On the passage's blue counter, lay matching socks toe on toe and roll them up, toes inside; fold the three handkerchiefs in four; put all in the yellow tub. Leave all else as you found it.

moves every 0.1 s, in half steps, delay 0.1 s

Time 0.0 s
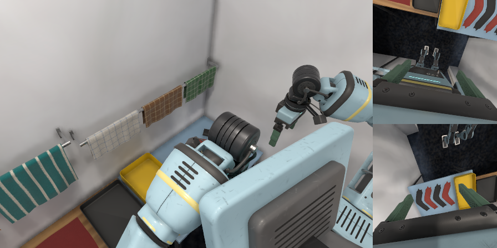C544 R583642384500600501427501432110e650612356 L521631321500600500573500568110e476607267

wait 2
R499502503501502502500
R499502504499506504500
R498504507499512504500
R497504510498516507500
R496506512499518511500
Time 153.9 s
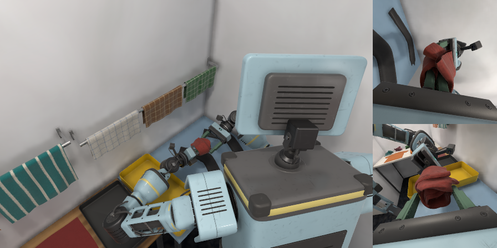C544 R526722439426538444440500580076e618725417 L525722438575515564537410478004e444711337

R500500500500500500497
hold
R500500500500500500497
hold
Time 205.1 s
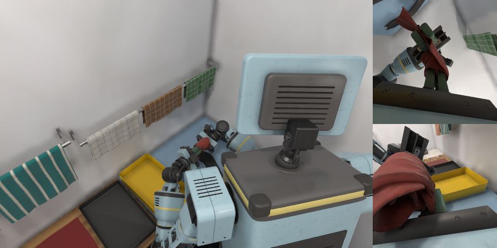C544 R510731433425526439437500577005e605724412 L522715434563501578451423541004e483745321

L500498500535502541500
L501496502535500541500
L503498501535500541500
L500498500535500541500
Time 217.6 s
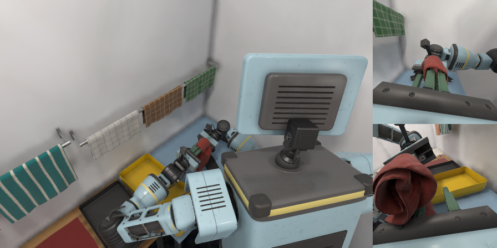C544 R513732435425526439437500577041e607724412 L522715434565501576573523436004e442707330

R541494533
R537492530500500500509
R534488524499500498500
R529484518501498496510
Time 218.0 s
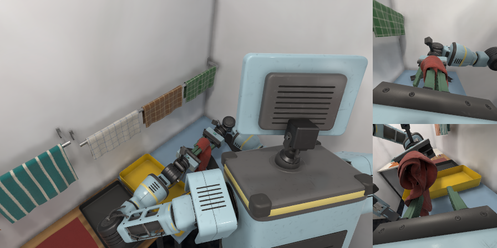C544 R520730440425526439437499577057e611723416 L523715434565501576573523436004e442707330

R527478512503498495500
R526470508505498496510
R525462506505498496500
R526456502504498494510
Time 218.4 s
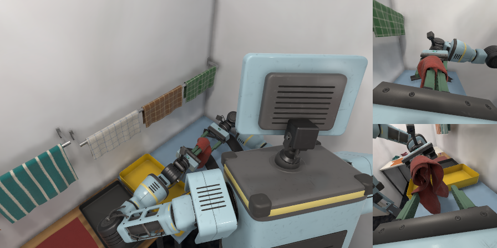C544 R527725444427529439436500577079e615722418 L522715434565501576573523436004e442707330

R525450498503496495500
R524446496503496497500
R516460497503498497500
hold
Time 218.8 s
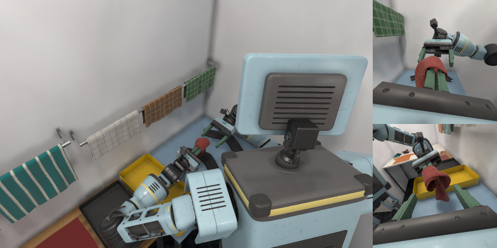C544 R532716444429533438435500576089e617720421 L523715434565501576573523436004e442707330

hold
hold
R500500500
hold
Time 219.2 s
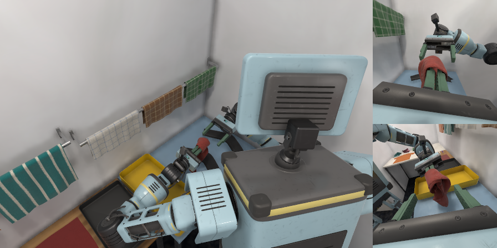C544 R533713444429535438434500575089e618720421 L522715434565502576573523436004e442707330

hold
hold
hold
hold
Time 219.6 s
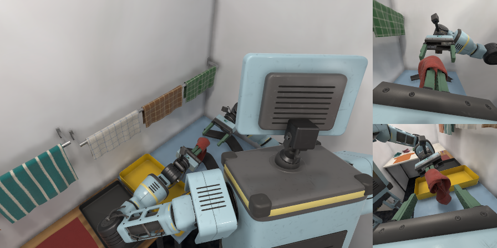C544 R533713444429535438434500575089e618720421 L522715434565501576573523436004e442707330

hold
hold
hold
hold
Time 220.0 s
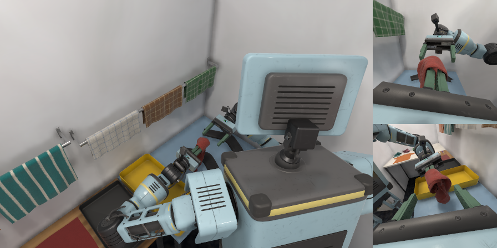C544 R533713444429535438434500575089e618720421 L522715434565501576573523436004e442707330

hold
hold
hold
hold
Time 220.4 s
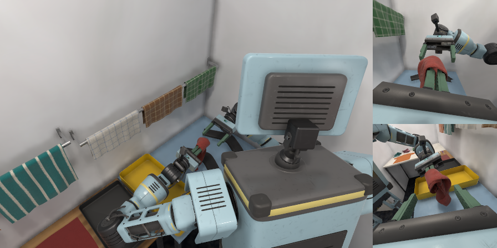C544 R533713444429535438434500575089e618720421 L522715434565501576573523436004e442707330

hold
hold
hold
hold
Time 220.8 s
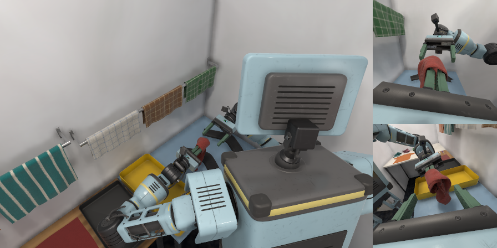C544 R533713444429535438434500575089e618720421 L522715434565501576573523436004e442707330

hold
hold
hold
hold
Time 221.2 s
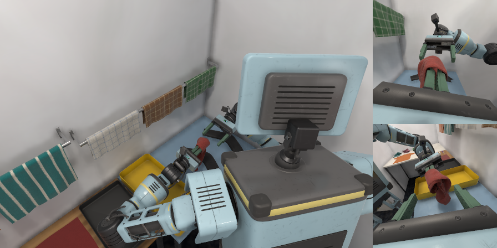C544 R533713444429535438434500575089e618720421 L522715434565501576573523436004e442707330

hold
hold
hold
hold
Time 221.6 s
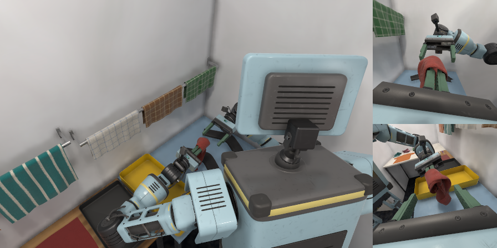C544 R533713444429535438434500575089e618720421 L522715434565501576573523436004e442707330

hold
hold
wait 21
R500502500510494511500 L500498500
R500506500518488523500 L502494499497500499500
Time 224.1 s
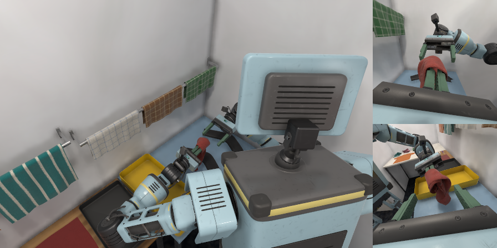C544 R533713444429535438434499575089e618720421 L522715434565501576573523436004e442707330

R500508500522486528500 L502492499497500497500
R502506499524488528497 L502492499
R502506499524488528500 L502494499499500498500
R500506500524488528500 L502494499497500497500
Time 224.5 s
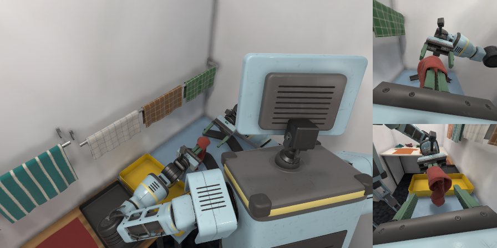C544 R533714444429531437430473566086e618721421 L523714434565502576574521436004e442707331

R500508500524488528500 L502492499
R500508500524488528500 L502492499499500498500
R500508500524488528500 L502492499499500498500
R500506500524488528497 L502494499497500497500
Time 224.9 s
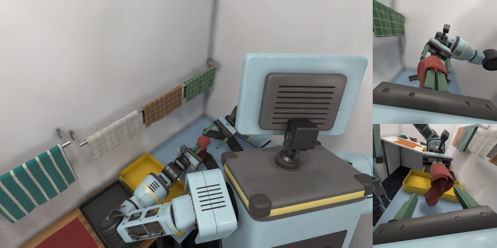C544 R533716444428529437432450554086e618722420 L523712434565502576574518435004e442707331

R502506499524488528500 L500494500
R502508499524488528500 L500492500499502498500
R500508500524490528500 L502492499499502498500
R501506502522490528500 L502494499497500497500
